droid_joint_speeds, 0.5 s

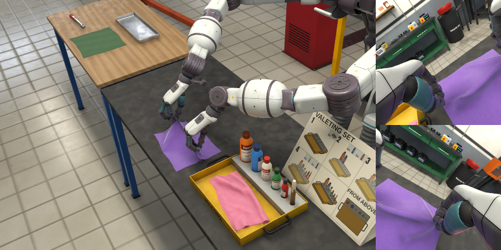R joints 92 55 -103 90 51 -49 63, 789 -370 94, 0 0 -100, 99 -17 0, 5, tips 18 57 152, 30 70 155, 6 94 154. L joints 88 10 -96 70 48 -58 65, 823 -149 88, -1 -1 -100, -98 17 1, 0, tips 21 -52 152, 30 -66 155, 6 -66 154. Torso joints 556. Base. Camera 1509 1013 1288, -38 -68 -63, -83 55 -9

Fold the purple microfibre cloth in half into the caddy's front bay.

[0.00, 0.00, 0.00, 0.00, 0.00, 0.00, 0.00, 1.00, 0.000, 0.000, 0.000, 0.000, 0.000, 0.000, 0.000, 0.000, 0.000, 0.00, 0.00, 0.00, 0.00, 0.00, 0.00, 0.00, 1.00, 0.000, 0.000, 0.000, 0.000, 0.000, 0.000, 0.000, 0.000, 0.000, 0.000, 0.000, 0.000, 0.000]
